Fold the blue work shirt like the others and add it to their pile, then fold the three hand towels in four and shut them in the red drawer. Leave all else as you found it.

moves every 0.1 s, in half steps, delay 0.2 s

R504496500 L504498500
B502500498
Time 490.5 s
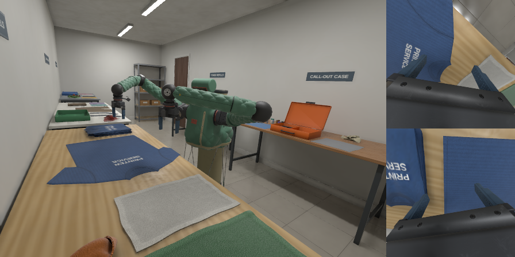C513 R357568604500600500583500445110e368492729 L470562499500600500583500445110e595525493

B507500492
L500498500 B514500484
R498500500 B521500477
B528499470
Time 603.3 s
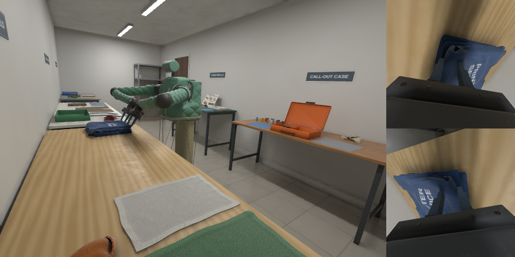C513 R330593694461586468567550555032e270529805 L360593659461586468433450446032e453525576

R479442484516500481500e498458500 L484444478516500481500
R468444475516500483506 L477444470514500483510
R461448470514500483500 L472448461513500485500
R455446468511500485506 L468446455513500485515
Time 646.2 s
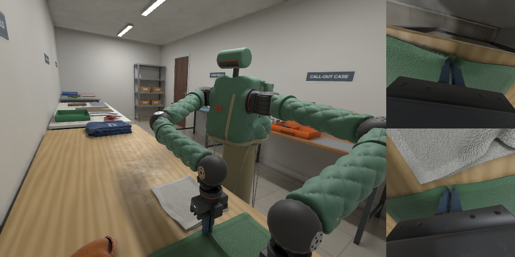C513 R519611372500600500585500553006e462545485 L551610321500600500415499447007e653524392

R497432506 L496428504e486482495
R495422506e505464488 L496418504e482478496
R494414503 L494412503
R490414503 L494414503
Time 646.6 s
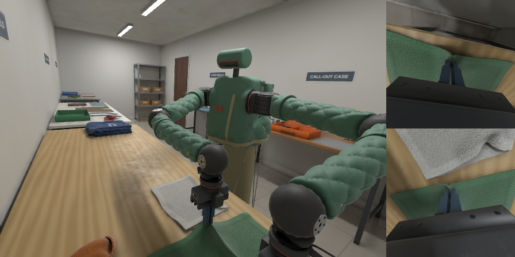C513 R519600372500600500585500553004e461541485 L550600321500600500415500447006e654521392

R488416503 L490416503
R486414501 L488416503
R488416503e509458491 L486414503e475476490
R485416505 L487416505
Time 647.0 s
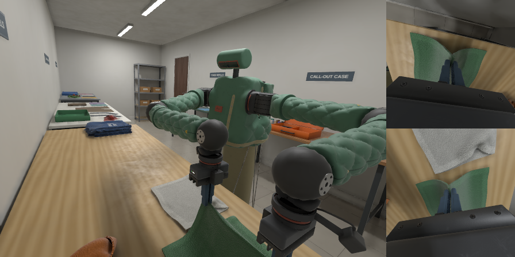C513 R517582372500600500585500553004e458532485 L549582321500600500415500447006e655516392

R481422508498498502500 L483420508
R479428514 L479428514500498500500
R467442525 L467442525
R454458536500500502500 L458456536498498502500
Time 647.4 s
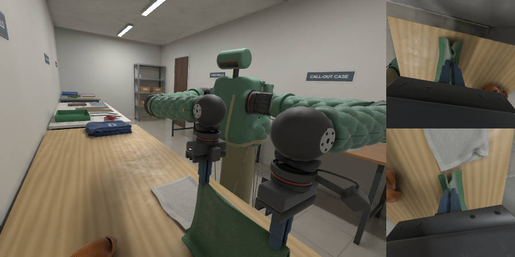C513 R513566372500600499584501554004e456522486 L545566322500600500415500447006e653511392

R447474547498498504500e462492524 L447472547498500504500e471492493
R443482553498498504500e451492533 L445482553498500504500
R438486556498500504500 L442486559498500504500e465498491
R436490558498500504500 L440490561498498504500
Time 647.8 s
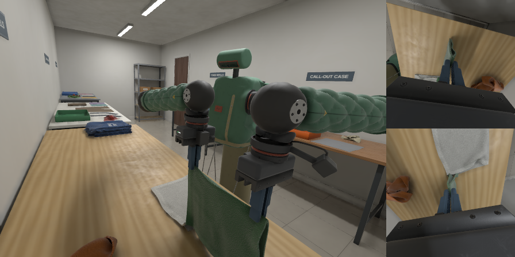C513 R504558380498600498584503554004e447518491 L536558329498600499416497446006e650508391

R440488559498498504500 L440486559497498506500
R440492561498498504500 L440492561
R438490560498500504500 L440490561498500504500e455500490
R440492561500500504500 L442492563498500504500e461496492
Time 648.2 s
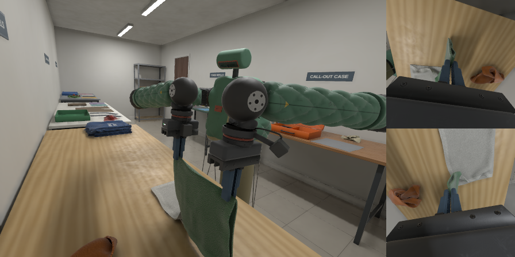C513 R490556392495600496583506555004e433517502 L523556342495600497417494445006e645507390

R444494563500500504500 L446494565498498504500
R447496567500500504500 L447496567498500504500
R449496568498500504500 L448496565
R447498569 L449496570500500502500
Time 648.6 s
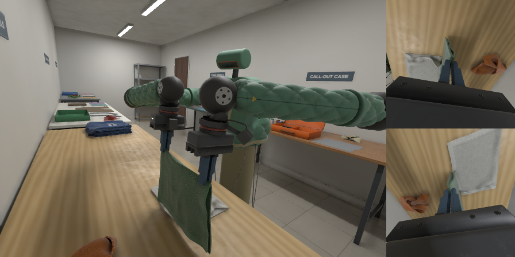C513 R479555403493600495583509555004e421517515 L512556353493600495417491445006e639506389

R447498569e456506556 L447496569500500502500e451502491
R447500569500500502500 L449498570498500502500e450498493
R451498568 L449498568498500502500e446500493
R451500570500500502500 L449498570e444500495
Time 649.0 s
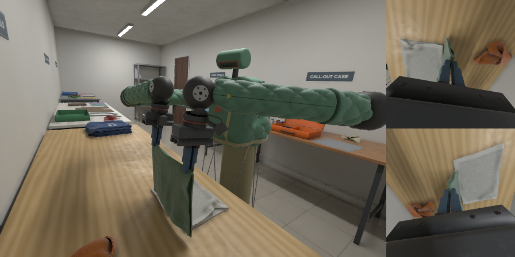C513 R467555419491599494583511555004e410518529 L500555368491599494417489445006e632506387

R449498568498500502500 L449498568500500504500
R449500568 L451500568
R449496568500500504500 L449496568498500502500
R449498570500500504500e473502568 L449496570498500502500e436500498
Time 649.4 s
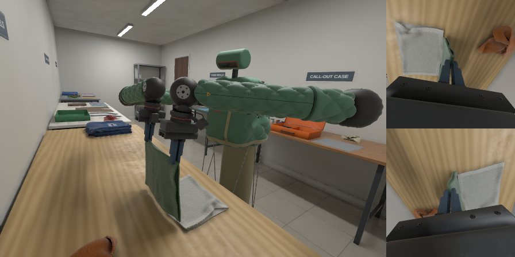C513 R456556433490599492583513555004e401519544 L489556383489599493417487445006e623504386

R449498570e473502572 L447498569e432496500
R447498569498500502500e475504576 L449498570500500502500
R449500568 L449498570498500502500
R449498568500500502500 L449498568498500504500
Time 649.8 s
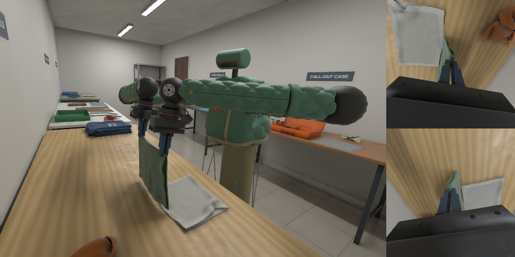C513 R445556447488599492583515554004e395519560 L478556397488599492418486445006e612503386

R449498568500500504500 L449498568
R449500570 L451500570500500502500e427502507
R451500570 L451500570e427498509
R453502570 L453502570500500502500e427504511
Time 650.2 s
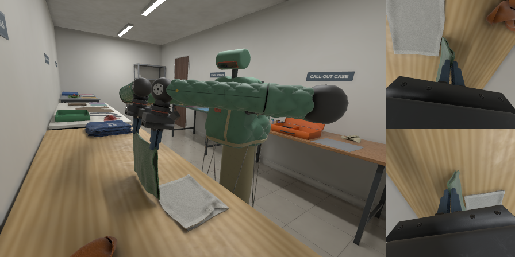C513 R434557461486599491582517554004e390520577 L467556411486599491418484445006e600503387

R455506570 L453506570e426506513
R455506568 L455506568
R458506566500500502500 L458506566
R460506564 L460508564
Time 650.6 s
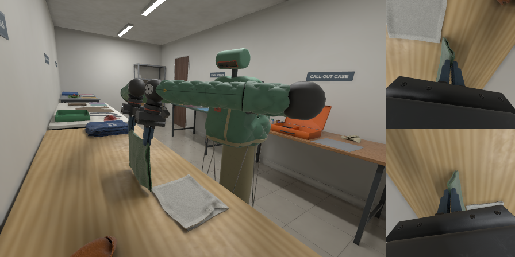C513 R424558476486599491582517554004e388520596 L457558426486599491418483445006e586502389

R467506555 L467506555
R474502544 L476502544
R483500531e503500532 L483500531e463500513
R492500517 L492500517e473500509
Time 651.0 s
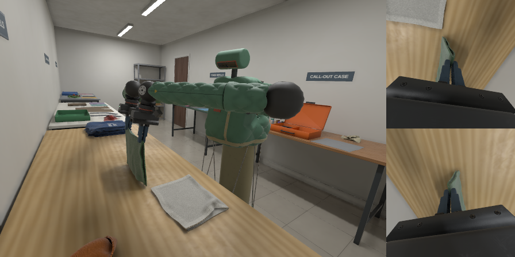C513 R415560489485598491582517554004e388522612 L448560438486599491418483445006e573503392

R499498508 L497498508e484508504
hold
hold
R502498500498500500500
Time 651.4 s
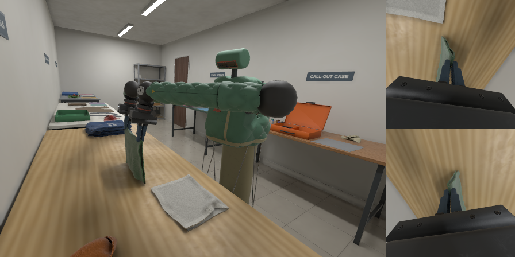C513 R413560492485599491582517554004e389521618 L446560442486599491418483445006e569502394

hold
hold
L504496500
hold
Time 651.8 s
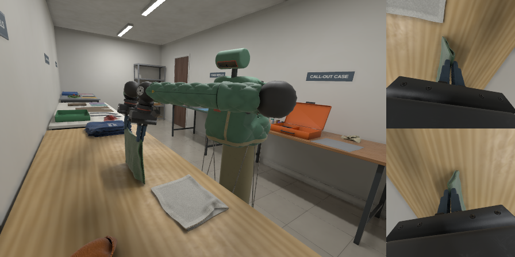C513 R413561492486598490582517554004e389521619 L446560442486599491418483445006e568502394

R504496498 L506496499
R504496498 L506496499
R504496498 L506498499
hold
hold
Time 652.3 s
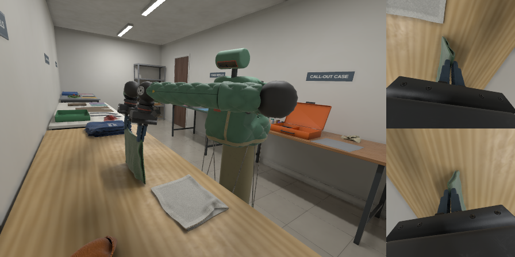C513 R413560492486598490582517554004e389521618 L446560442486599491418483445006e569502394

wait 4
R496498496 L498500496498500502500
R489504491500500502500 L489504491
R477512484500500504500 L477510484498500502500
R470518477498500504500 L468516477498500502500
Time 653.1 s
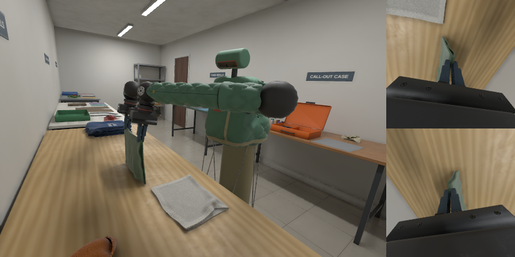C513 R413561491486598490582517554004e389521618 L446561441485598490418482445006e569502394

R468518477496500504500 L468520477498500504500
R475518484495500506500 L478522482497500506500
R498516498495500508500 L500516498495500508500
R521514512495500510500 L521512510493500509500e508508497
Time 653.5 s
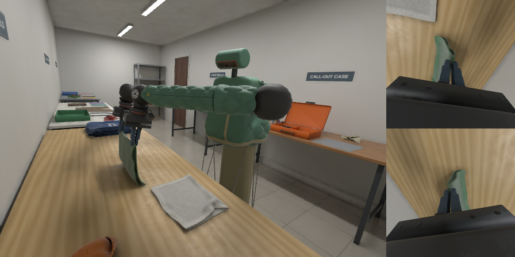C513 R406565487484598489582519554004e389523616 L440564437484598489418481446006e565505395

R536512522493500511500 L536512522493500509500
R542514526493500509500e503508514 L542516526495500510500
R542520526495500510500 L542522526495500510500
R538528524495500508500 L538530524493500509500
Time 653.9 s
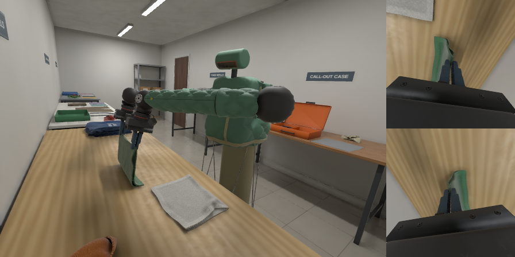C513 R407568488479597486581525553004e389525618 L441568438479597486419475447006e569506393

R536534522495500508500 L536534522493500507500
R536534524495500508500 L536534524495500508500
R536536524495500510500 L536534524495500508500
R536532522493500509500 L536534522495500508500
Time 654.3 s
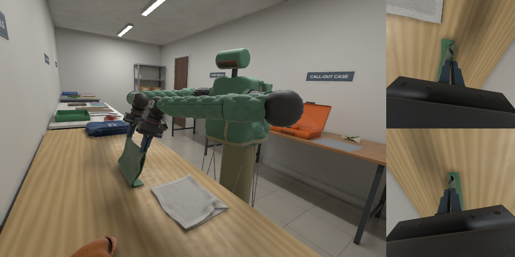C513 R416574494472594482579533552004e390527622 L450574444472594481421466448006e574509391

R536534524493500507500 L538534524495500508500
R536536524495500508500 L538536524495500508500
R536536522495500508500 L536536522495500508500e511524495
R538534522495500508500e502518500 L536536522495500508500
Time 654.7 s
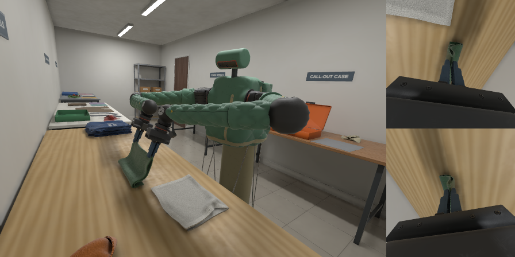C513 R424582499467592478577540550004e391531626 L457582448467592478424460449006e578514390

R536534524495500508500 L536534522495500508500
R534534521495500508500 L536534524495500506500
R536536524495500508500 L536538524495500506500
R536532522495500508500 L536534522495500508500
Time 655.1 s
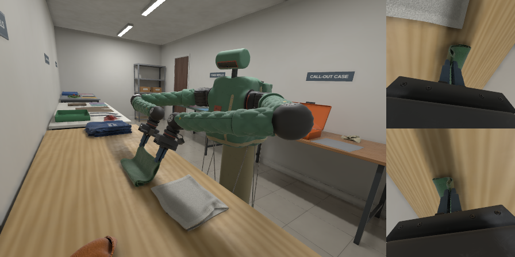C513 R431590503462589474574546549004e391535627 L464590453462589475426454451006e582519389

R538534524495500508500 L538536522495500508500
R538534524497500506500 L538534522495500506500
R536534524498500504500 L536534524
R534530521 L534530521498500502500
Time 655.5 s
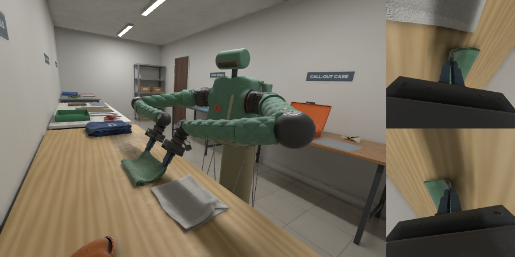C513 R438598508458586471572551547004e392540628 L471598458457586472428449452006e584525389

R527522517500500502500 L527522517
R517514512 L519514512
R510504505
L506500503
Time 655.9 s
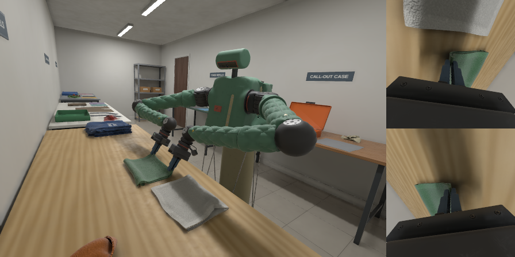C513 R445605512456585471571553547004e393545628 L478605462456585470429447453006e586531389

hold
hold
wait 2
R502498502 L500498500e496496500
Re498494498
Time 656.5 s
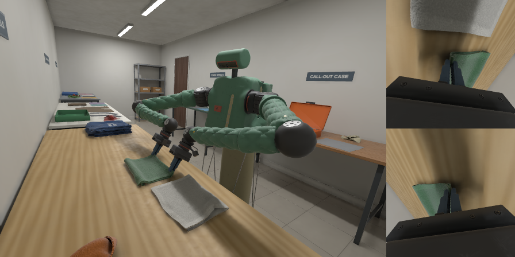C513 R445606513456585471571553547004e393546628 L479606463456585470429447453006e586532389

hold
hold
hold
R502496500500500500524 L502498500500500500522
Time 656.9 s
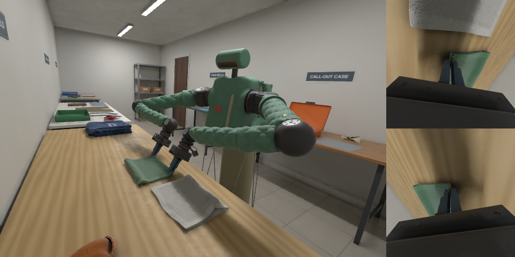C513 R445606513456585471571553547004e393545628 L479606463456585470429447453006e586531389

hold
hold
R502498500
R504496500 L504496502
R508488503502500498500 L510488503502500496500
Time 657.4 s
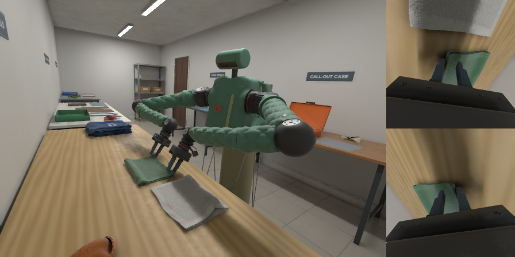C513 R445606513456585471571553547028e393545628 L479606463456585470429447453028e585531389

R511476507505500492500 L514476505507500493500
R517458510509500485500 L520456506511500485500
R519444508514500477500 L524442504514500479500
R516434498516500475500 L519432494516498475500
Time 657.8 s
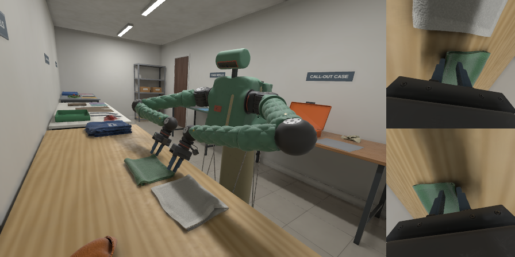C513 R446604514458587472572550548028e393544628 L480604463459587472428450452028e586529389

R508434483516502475503 L510436479518494476504e513450495
R500442460514502477500 L500444460516490479500
R492450441512502481506e490476435 L496450441514488483504
R489458427511504485500 L493458429513484487500
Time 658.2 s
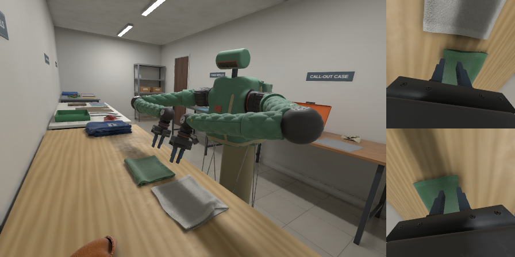C513 R449592514473595482579532552028e391537626 L483592462474595482422468446030e588519388

R487462422509504487504 L493462423511482489504
R487464420507504487500 L491464421511482489500
R485464420507506489503 L489464421511482489503e516486498
R486464418507506489500 L490464419509482489500
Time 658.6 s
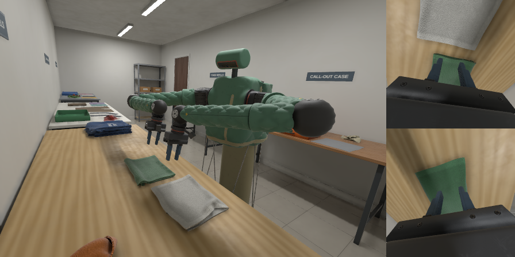C513 R446583499485598491584517552038e389533611 L481583448486598489426482435038e595513387

R486464418507504489504 L490464419509482491504
R484468418505504488500 L490468417509480491500
R482472418505504490500 L488472416507478493500
R480480420505506494500 L482480416505478494500e490498501
